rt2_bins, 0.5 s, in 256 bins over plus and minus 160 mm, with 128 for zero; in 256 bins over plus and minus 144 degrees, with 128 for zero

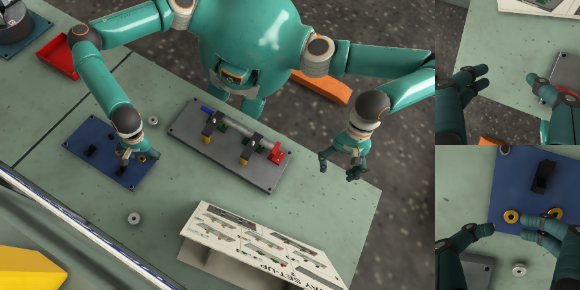R 532 -180 900, 0 1 -100, 10 -100 0, 33, tips 0 -26 130, 12 24 131, -12 24 131. L 398 396 1035, 32 16 -93, 9 -99 -14, 55, tips 0 37 146, 12 -36 147, -12 -35 146. Camera 803 106 1766, -43 -7 -90, -36 93 9

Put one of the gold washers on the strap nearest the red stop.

0 124 123 105 128 128 128 192 128 129 128 128 127 128 128 128 128 128 128 128 128 128 128 143 128 128 128 128 128 128 128 128 128
